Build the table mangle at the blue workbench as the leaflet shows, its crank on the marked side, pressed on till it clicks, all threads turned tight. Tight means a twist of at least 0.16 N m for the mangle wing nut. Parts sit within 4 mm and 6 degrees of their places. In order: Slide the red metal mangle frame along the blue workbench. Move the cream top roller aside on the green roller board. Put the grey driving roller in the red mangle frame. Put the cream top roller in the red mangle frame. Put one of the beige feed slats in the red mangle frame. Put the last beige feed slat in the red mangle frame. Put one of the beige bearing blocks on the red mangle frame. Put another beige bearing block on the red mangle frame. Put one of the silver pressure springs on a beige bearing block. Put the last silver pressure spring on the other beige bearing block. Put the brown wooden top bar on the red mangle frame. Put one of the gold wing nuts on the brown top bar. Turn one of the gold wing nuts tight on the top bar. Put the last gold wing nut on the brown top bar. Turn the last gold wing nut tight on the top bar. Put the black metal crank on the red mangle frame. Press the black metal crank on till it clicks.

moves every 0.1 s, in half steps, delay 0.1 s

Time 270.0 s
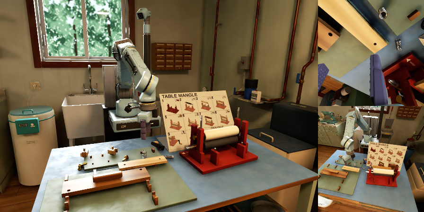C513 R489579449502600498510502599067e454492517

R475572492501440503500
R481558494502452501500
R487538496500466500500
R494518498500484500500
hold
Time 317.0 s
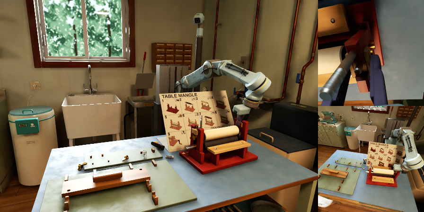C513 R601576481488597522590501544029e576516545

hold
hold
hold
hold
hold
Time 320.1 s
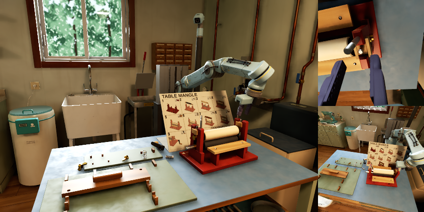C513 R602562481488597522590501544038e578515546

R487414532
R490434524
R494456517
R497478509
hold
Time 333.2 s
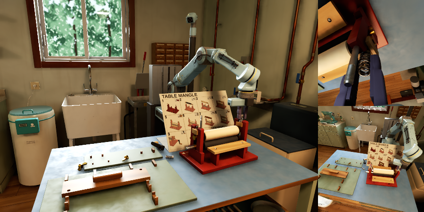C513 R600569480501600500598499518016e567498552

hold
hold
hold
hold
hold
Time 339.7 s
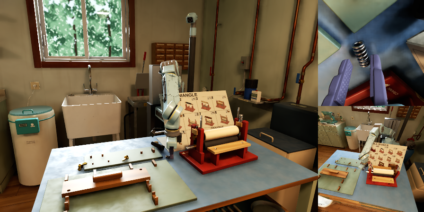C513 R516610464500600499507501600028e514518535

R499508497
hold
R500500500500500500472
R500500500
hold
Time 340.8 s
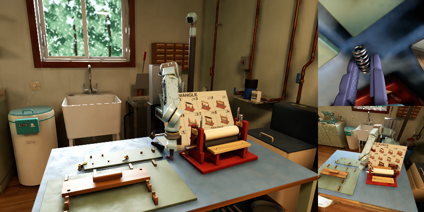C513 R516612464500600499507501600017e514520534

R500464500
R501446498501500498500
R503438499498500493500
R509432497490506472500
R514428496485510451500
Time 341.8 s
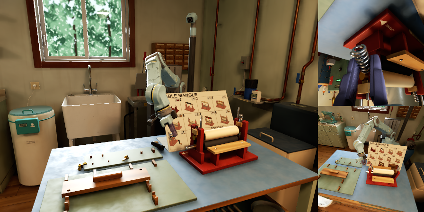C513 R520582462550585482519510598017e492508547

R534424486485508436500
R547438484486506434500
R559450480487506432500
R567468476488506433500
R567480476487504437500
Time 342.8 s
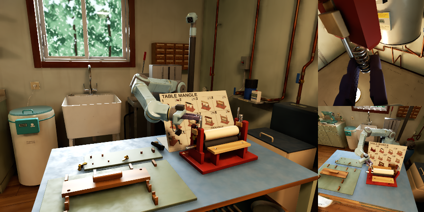C513 R544560455594501466534500594017e471539547

R500502500500500500500
hold
R497508497
R495514496
R497520497
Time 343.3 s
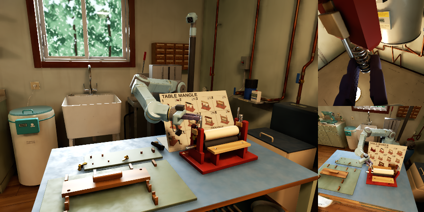C513 R543561454594500466534500594017e471540547

R498520499
R500520500
R502516501
R502510501
hold
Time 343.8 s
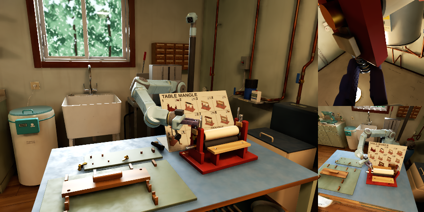C513 R543566454594500466534500594017e471543547

hold
hold
hold
R500502500
hold
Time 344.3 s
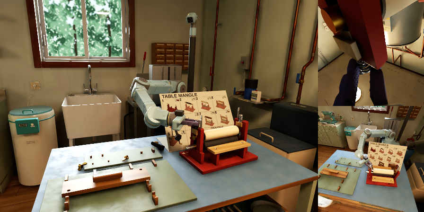C513 R543566454594500466534500594017e471544546

hold
hold
hold
hold
hold
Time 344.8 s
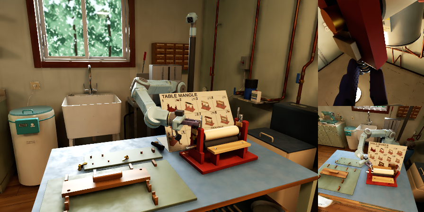C513 R543566454594500466534500594017e471544546

hold
hold
hold
hold
hold
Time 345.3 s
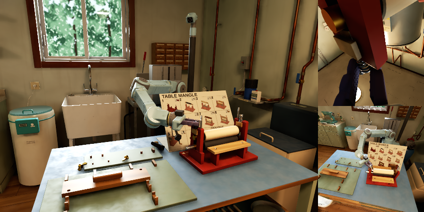C513 R543566454594500466534500594017e471544546

hold
hold
hold
hold
hold
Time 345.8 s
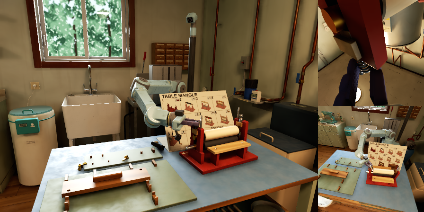C513 R543566454594500466534500594017e471544546

hold
hold
hold
hold
hold
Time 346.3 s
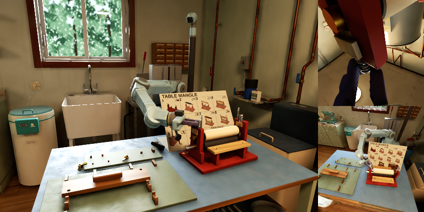C513 R543566454594500466534500594017e471544546

hold
hold
hold
hold
hold
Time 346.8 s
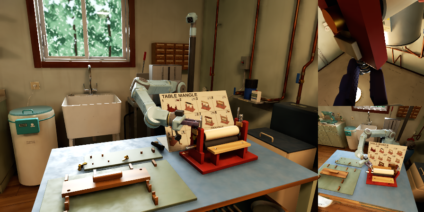C513 R543566454594500466534500594017e471544546

hold
hold
R500500500500500500510
R500500500500500500508
hold
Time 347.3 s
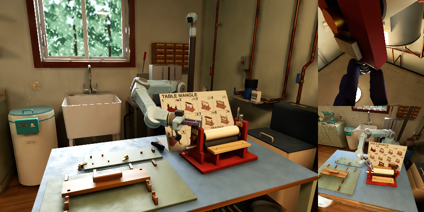C513 R543566454594500466534500594018e471544546

hold
hold
hold
R501500504
R487500508
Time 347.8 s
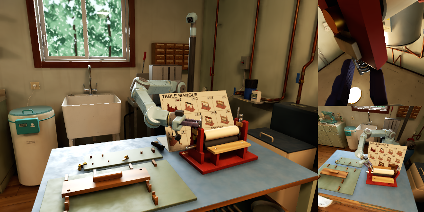C513 R543566454594500466534500594025e471544546

R468500513
R457500515
R458500518
R473500512
hold
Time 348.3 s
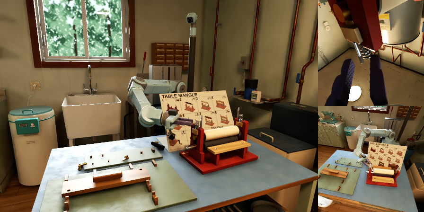C513 R535566457594500466534500594025e466543551

hold
hold
R498500499 B500499500
B500494500
B500486500
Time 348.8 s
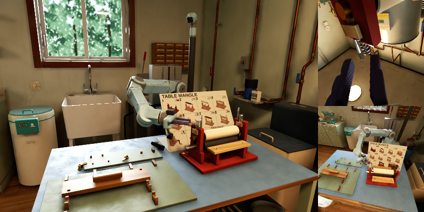C513 R534566458594500466534500594025e465543551

B500478500
B500471500
B500464499
B500457499
B500452500
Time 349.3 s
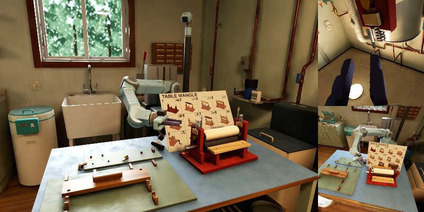C513 R522566454594500466534500594025e453543547

B500446500
B501442499
B501437499
B500436499
B500434499
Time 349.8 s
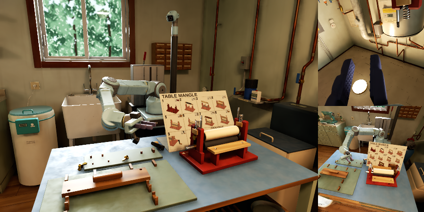C513 R493567442594500466534500594025e425543536

B500432500
B500430500
B500431499
B500433499
B501436499
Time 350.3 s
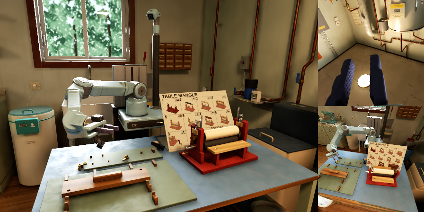C513 R457566430594500465535500594025e390543523

B501439499
B500441500
B500446500
B500450500
B500457499
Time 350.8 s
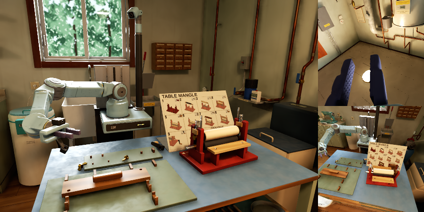C513 R426566418594500465535500594025e359543512

B501464499
B501471500
B500477500
B500485500
B500493500
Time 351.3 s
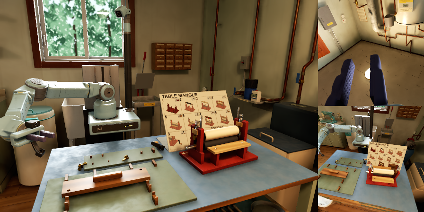C513 R408566412594500465535500594025e341543506

hold
hold
hold
hold
hold
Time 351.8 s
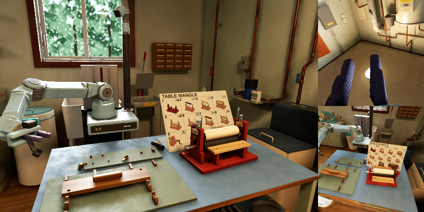C513 R407566411594500465535500594025e340543505

hold
R513508500499498516512
R528518499499496535500
R547526499498496550500
R559534499498494558500
R566536499498490565500
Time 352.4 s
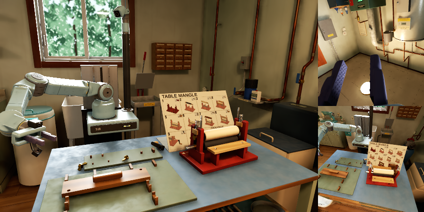C513 R412570411592521467532509594037e345534503

R564536498500488565500
R562536497500486563500
R562534497501484561500
R559534499503482562500
R559532499505480563500
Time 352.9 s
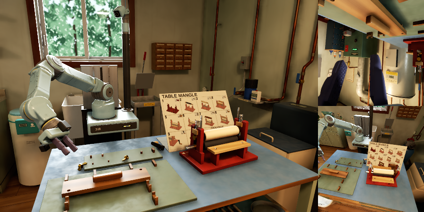C513 R430580411568569476510524597037e373513495

R558530498507476561500
R555530499510476560500
R553530499513476557500
R553528499515474556500
R544524500514478547500
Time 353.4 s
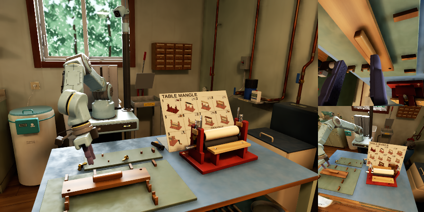C513 R445588410525597491478514597037e410513489

R531518502510486533500
R514510502507492517500
hold
hold
hold
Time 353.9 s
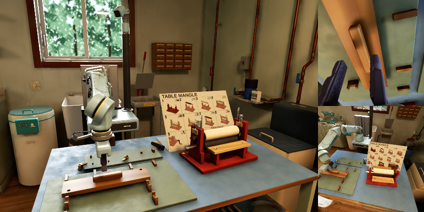C513 R452592411499600500465499594037e427525486

R507516498498502499492
R512530496
R512534496
R508530496
R504526499
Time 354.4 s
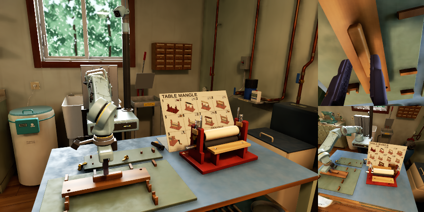C513 R454596410500600500466500594029e428528485

R502526501
R501522498
R501516496
R501508496
hold
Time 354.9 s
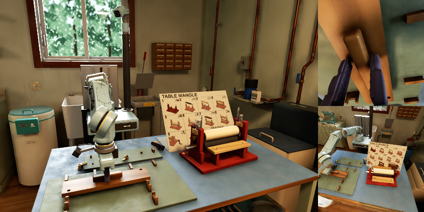C513 R455603409500600500466500594029e429532484

hold
R500500500500500500471
hold
hold
hold
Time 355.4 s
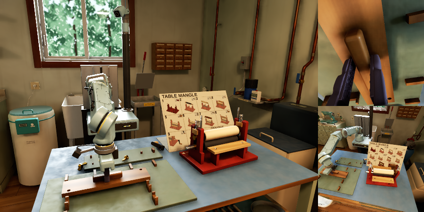C513 R455603409500600500466500594018e429533484

hold
hold
hold
hold
R499482502
R502462501
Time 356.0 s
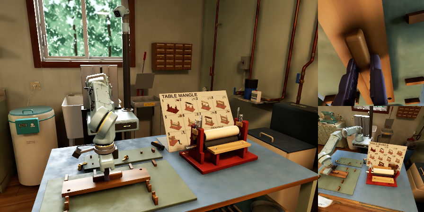C513 R455603409500600500466500594017e429533484

R502440501
R504428501
R505416504500498500500
R508408507
R511394512500496500500
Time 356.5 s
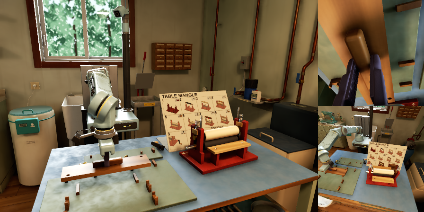C513 R456587410500600500465500594017e429525487

R511380516500496500500
R516378528500496500500
R525380538500496500500
R545396549502496501500
R567414554502496501500
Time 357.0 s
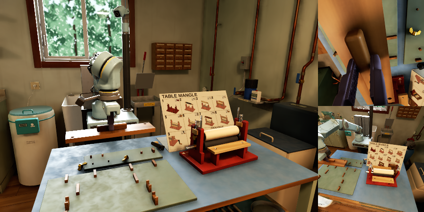C513 R460556416500600499462501592017e432512493

R593444556500496500500
R608472557500496500500
R608490555
R598498554500496500500
R575498546
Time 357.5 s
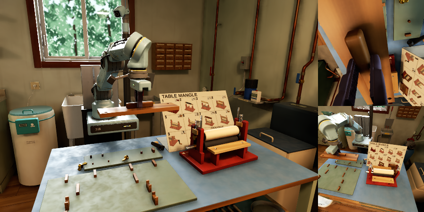C513 R484543431499600500459500591017e445505502

R552498534501498498500
R524500516
R506498506
hold
hold
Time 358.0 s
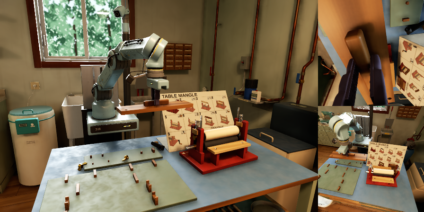C513 R496543439500600500457500590017e450503506

B500501500
B500506500
B500517500
R502500501 B500529500
B499540500
B499548500
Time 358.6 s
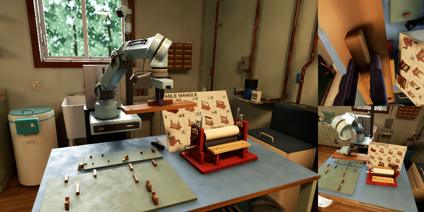C513 R502543441500600500457500590017e457503508

B500555500
B500560500
B499562500
B499562500
B500560500
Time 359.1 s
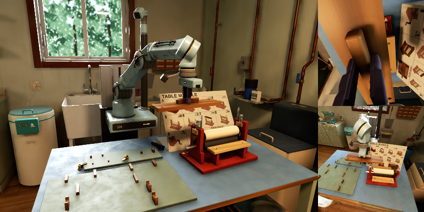C513 R530543452500600500457500590017e485503519

B500554500
B499548500
B499539500
B500529500
B500518500
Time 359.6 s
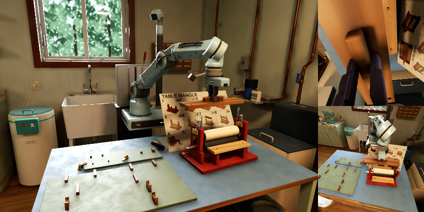C513 R557543462500600500457500590017e511503529

hold
hold
hold
hold
hold
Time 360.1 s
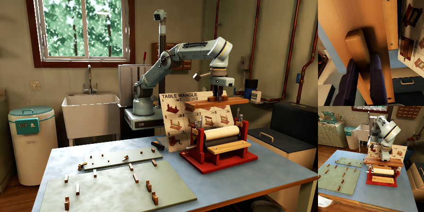C513 R561543463500600500457500591017e515503530

hold
R502502501
R516514509
R530528518
R535532520
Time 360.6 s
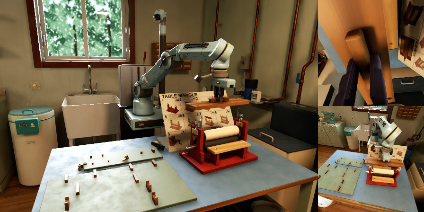C513 R563545465500600500457500590017e516503531

R528528518
R514518509
R505504504
hold
hold
hold
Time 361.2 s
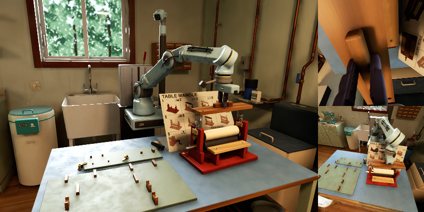C513 R568550468500600500457500590017e518503532

hold
R498498499
hold
R498498499
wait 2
R497504497
R495510496
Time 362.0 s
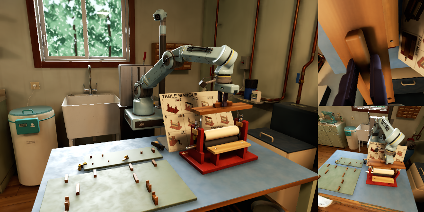C513 R568550468500600500457500590017e518503532

R495516496
R498516499
R499514502
hold
hold
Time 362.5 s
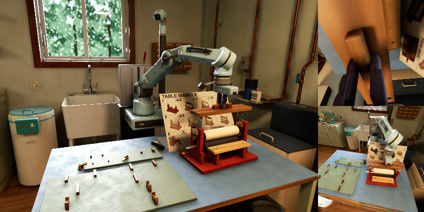C513 R567552467501600499457501590017e517502532

R500510500
R500506500
R498506499
hold
hold
